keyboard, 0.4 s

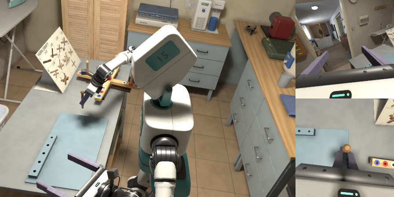R -236 1012 1220, -43 90 9, 20 0 98, 13. L -191 745 550, -90 7 44, 45 10 89, 128. Base. Camera 1151, 8 61 79, 99 -13 0

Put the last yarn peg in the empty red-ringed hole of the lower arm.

R> d35 r5 w93 e13 x13
